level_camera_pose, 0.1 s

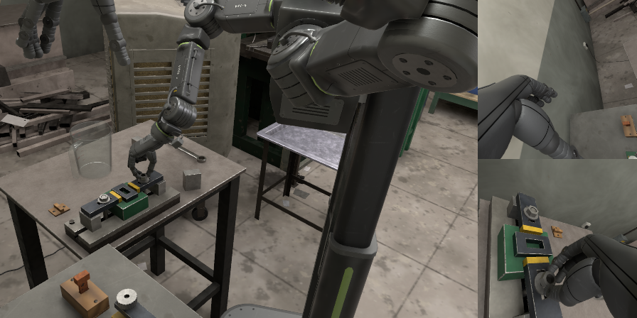R -209 660 967, -1 100 -2, -99 -1 -16, 11, tips 11 26 105, 20 52 105, 5 48 104, -8 33 49, -18 33 44. L -169 167 486, 0 100 0, 99 0 -17, 81, tips 13 10 103, 18 -89 104, 3 -90 105, -11 -90 102, -24 -88 86. Base. Camera 1548, 4 52 85, 100 -8 0
R448665492499600498401499484011t500500500i500500500m500500500r500500500l500500500 L458542371500600500599500483081t500500500i500500500m500500500r500500500l500500500 B500500500

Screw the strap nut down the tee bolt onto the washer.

R449665492500600499411501546000t504514496i499496499m500496499r500501499l500501499 L457542371500600500599500483081
